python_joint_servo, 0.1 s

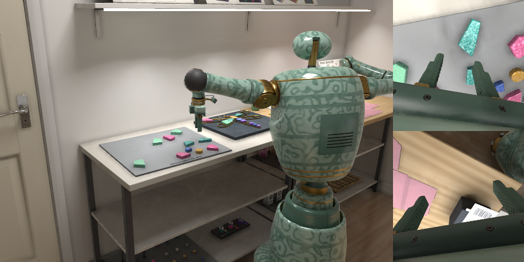R joints 73 84 -43 123 -133 133 109, 399 -401 152, 0 0 -100, -87 49 0, 110. L joints 47 109 -44 127 122 -87 -44, 346 459 80, 0 0 -100, -100 6 0, 49. Torso joints 214. Base. Camera -1273 909 638, 91 -25 -32, -26 -97 0
right.servo_j([1.275, 1.467, -0.753, 2.141, -2.314, 2.315, 1.899])
right.gripper.move(0.110)
left.servo_j([0.812, 1.896, -0.766, 2.211, 2.131, -1.512, -0.774])
left.gripper.move(0.049)
torso.move(0.214)
base.move(0.000, 0.000, 0.000)

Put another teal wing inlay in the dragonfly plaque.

right.servo_j([1.276, 1.466, -0.753, 2.141, -2.315, 2.316, 1.899])
left.servo_j([0.823, 1.909, -0.786, 2.208, 2.131, -1.501, -0.812])
base.move(0.000, 0.000, 0.001)
